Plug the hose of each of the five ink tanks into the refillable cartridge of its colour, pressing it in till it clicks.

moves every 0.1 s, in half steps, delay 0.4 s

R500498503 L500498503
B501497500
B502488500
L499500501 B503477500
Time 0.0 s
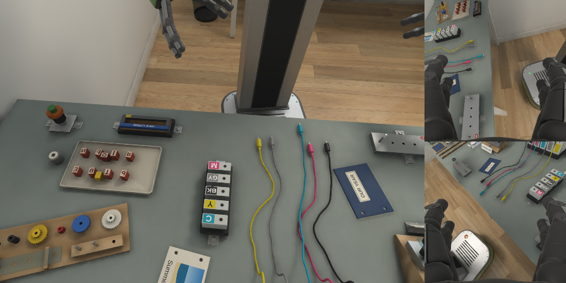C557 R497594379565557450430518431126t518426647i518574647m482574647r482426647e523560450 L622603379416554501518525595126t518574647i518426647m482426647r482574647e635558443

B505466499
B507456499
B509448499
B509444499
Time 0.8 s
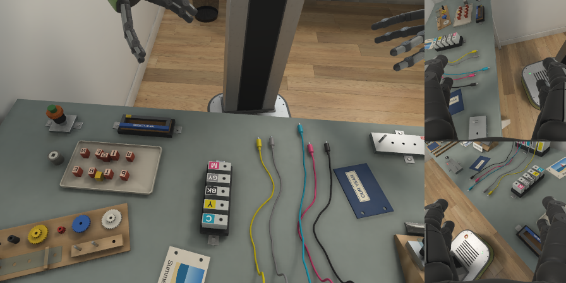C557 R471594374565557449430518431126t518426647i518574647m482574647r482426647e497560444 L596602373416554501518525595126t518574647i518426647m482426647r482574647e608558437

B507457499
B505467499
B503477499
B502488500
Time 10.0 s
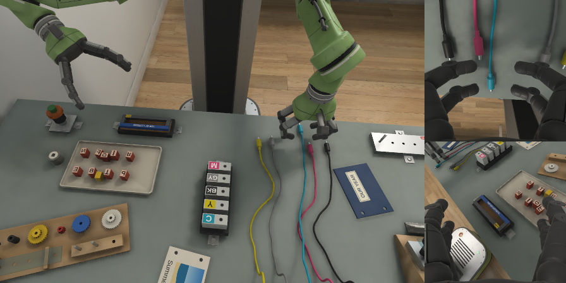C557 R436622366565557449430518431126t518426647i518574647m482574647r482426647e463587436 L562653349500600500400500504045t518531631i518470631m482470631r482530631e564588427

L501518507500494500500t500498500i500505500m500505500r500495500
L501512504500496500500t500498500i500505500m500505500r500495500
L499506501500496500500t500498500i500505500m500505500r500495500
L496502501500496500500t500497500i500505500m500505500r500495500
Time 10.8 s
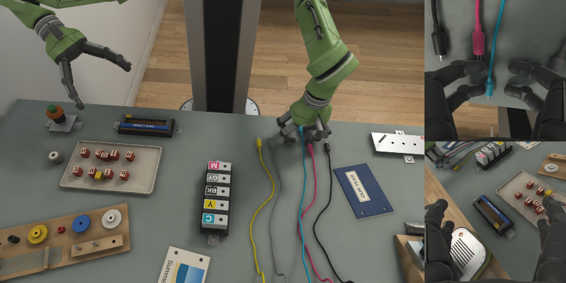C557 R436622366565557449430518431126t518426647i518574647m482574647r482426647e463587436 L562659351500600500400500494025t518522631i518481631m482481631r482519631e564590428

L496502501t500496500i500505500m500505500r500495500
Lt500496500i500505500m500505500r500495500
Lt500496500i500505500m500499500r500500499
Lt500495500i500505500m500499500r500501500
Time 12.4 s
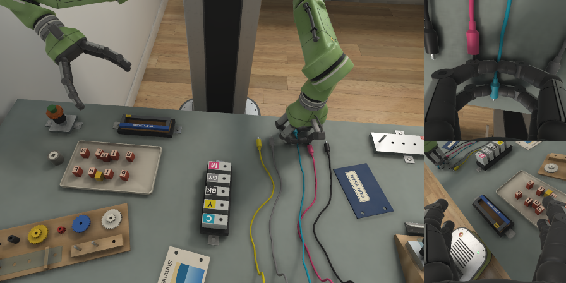C557 R436622366565557449430518431126t518426647i518574647m482574647r482426647e463587436 L560660351500600501400500490000t519508631i518496631m482489630r482511630e564590427

L491450460474510515500t499480483m500530475
L486448457469516519500t499479482
L481452455467520524500
L477456456469524525500
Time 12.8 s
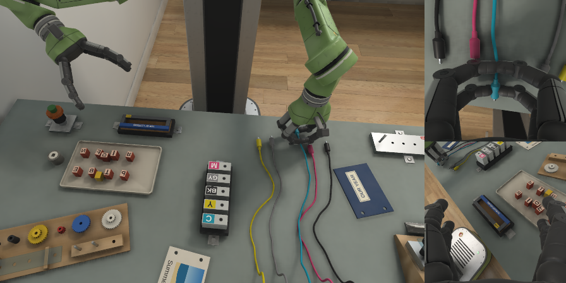C557 R436622366565557449430518431126t518426647i518574647m482574647r482426647e463587436 L560654346496600491400496492000t519506630i518496630m482489629r482511630e564589429

L474462459467526524500i500532469
L473466460467528524500
L471470461466528522500
L471472461465526523500
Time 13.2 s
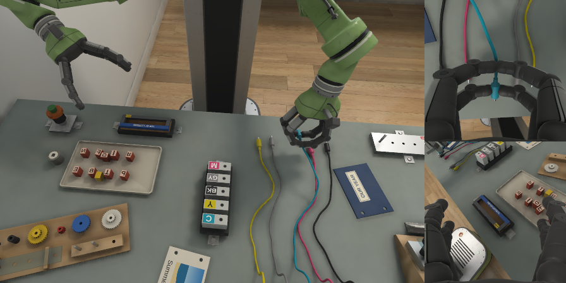C557 R436622366565557449430518431126t518426647i518574647m482574647r482426647e462587436 L555644336477593470403479509000t519507631i518496631m482489629r482511630e565590431

L468476464465526523500
L465478464463526522500
L464480462462524520500
L463480464462520520500
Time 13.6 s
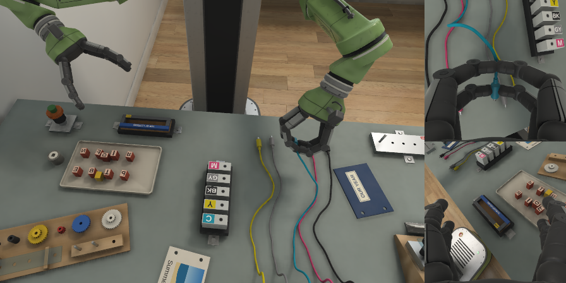C557 R436622366565557449430518431126t518426647i518574647m482574647r482426647e463587436 L548637326455578456412469535000t519507631i518496631m482489629r482511630e566593430

L460482464460518522500
L456486462458516522500
L452486457456512520500
L447488456456508520500
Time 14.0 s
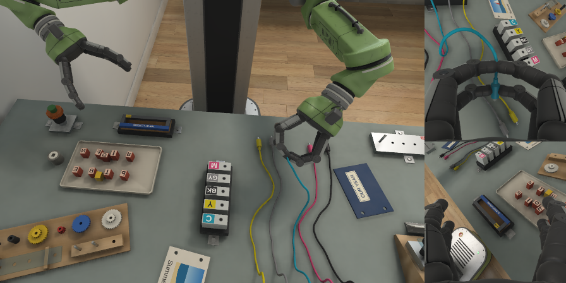C557 R436622366565557449430518431126t518426647i518574647m482574647r482426647e463587436 L540631317436556447425470559000t519507631i518496631m482489629r482511630e568596427

L440490454456502520500
L432494451455496519500
L425500446458488513500
L421510444463482506500
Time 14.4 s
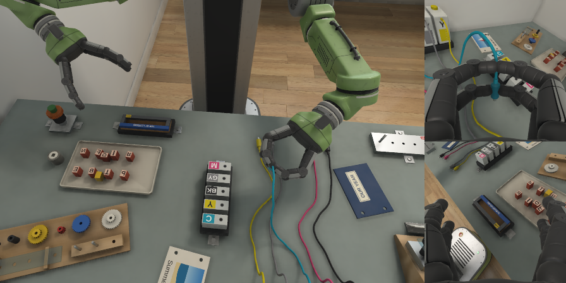C557 R436622366565557449430518431126t518426647i518574647m482574647r482426647e463587436 L529627307424527440435480574000t519507631i518496631m482489629r482511630e567601421

L429520453476482500500
L445526466489484496500
L466526480499490496500
L482520492
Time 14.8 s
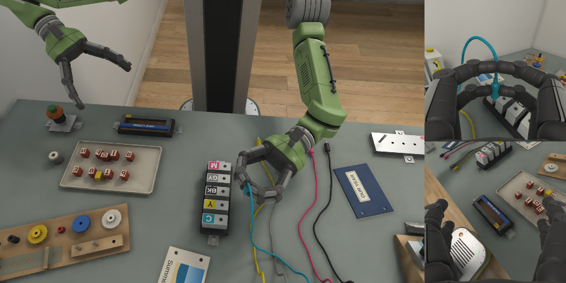C557 R436622366565557449430518431126t518426647i518574647m482574647r482426647e463587436 L514627295427499431431497572000t519507631i518496631m482489629r482511630e563605412

L493510498503500500500
hold
hold
hold
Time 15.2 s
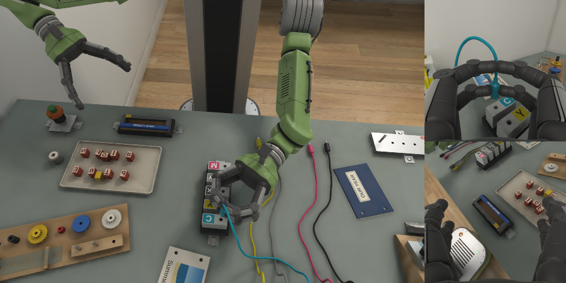C557 R436622366565557449430518431126t518426647i518574647m482574647r482426647e463587436 L506632289433498426426501567000t519507631i518496631m482489629r482511630e559604406

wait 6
L500502503
L501506501
L501508501
L503508503
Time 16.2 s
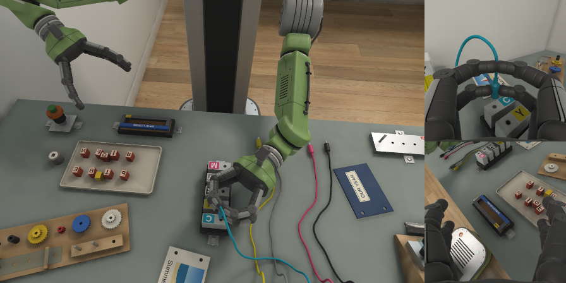C557 R436622366565557449430518431126t518426647i518574647m482574647r482426647e463587436 L505633289433499426426500567000t519507631i518496631m482489629r482511630e559604406

L501508501
L501508501
L500510503
L501512504
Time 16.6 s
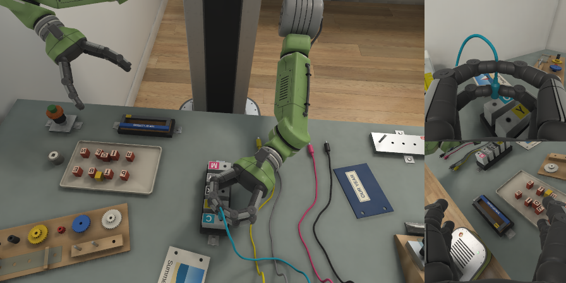C557 R436622366565557449430518431126t518426647i518574647m482574647r482426647e463587436 L505635289433499426426500567000t519507631i518496631m482489629r482511630e558604405

L503514503
L503520503
L501530504
L501538504503500500500
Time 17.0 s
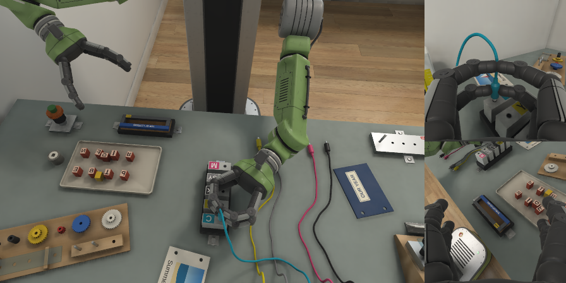C557 R436622366565557449430518431126t518426647i518574647m482574647r482426647e463587436 L505637289433498426426500567000t519507631i518496631m482489629r482511630e558604404

L502544506
L505548506m500531475
L502544506
hold
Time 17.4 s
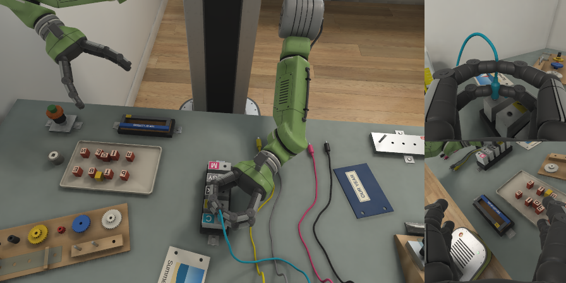C557 R436621367565557449430518431126t518426647i518574647m482574647r482426647e463587436 L505638288433497426426501567000t519507631i518496631m482490629r482511629e558603401

L502530506
L501516504
L501504504t500478480
L501496504
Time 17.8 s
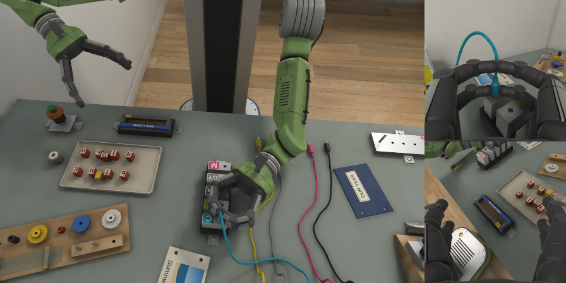C557 R436621367565557449430518431126t518426647i518574647m482574647r482426647e463587436 L505639288433497426426501567000t519507631i518496631m482490629r482511629e558602399

L501494504
hold
L501498501m500531474
L501500501
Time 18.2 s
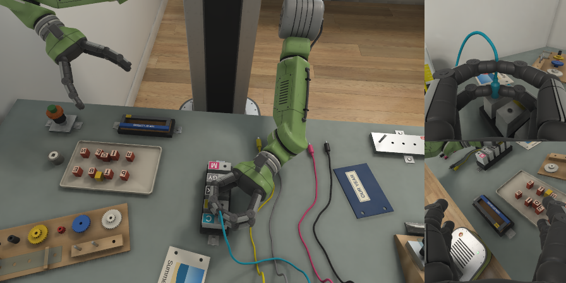C557 R436622366565557449430518431126t518426647i518574647m482574647r482426647e462587436 L505639288433499426426499567000t519507631i518496631m482490629r482511629e558604403

Lr500468474
hold
hold
L500504503t500481484i500529473m500527478r500472478
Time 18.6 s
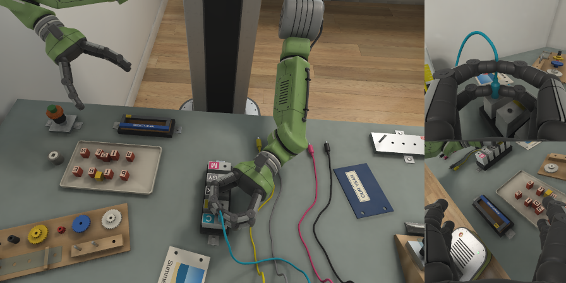C557 R436621366565557449430518431126t518426647i518574647m482574647r482426647e463587436 L505639289433499426426499567000t519507631i518496631m482490630r482511630e558604403

L500506503t500496494i500510489m500511491r500488491
L500504503t500516499i500483498m500488500r500511500
L501500501t500523500i500474499m500480501r500520501
L504498504t500525501i500470500m500477501r500523501
L505494506t500514501i500482501m500484501r500515501
L508494512499500501500t500504500i500494500m500494500r500505500
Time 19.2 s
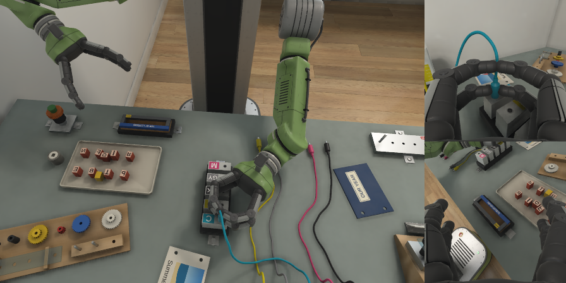C557 R436621366565557449430518431126t518426647i518574647m482574647r482426647e463587436 L505639289433498426426500567000t519509631i518495631m482489629r482511629e558604402

L512488516496500501500t500499500
L521484530497502503500m500502501
L533480543501508507500m500501500
L542480559512516508500
